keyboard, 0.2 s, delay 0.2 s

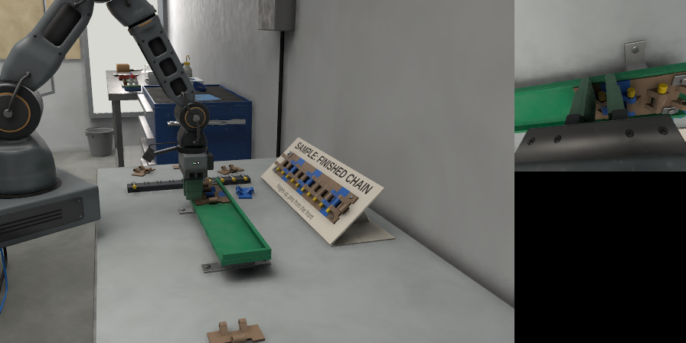R -146 388 1090, 0 100 0, -29 0 96, 17. Base. Camera 459, 1 29 96, 100 -2 0

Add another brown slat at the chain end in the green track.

> z14
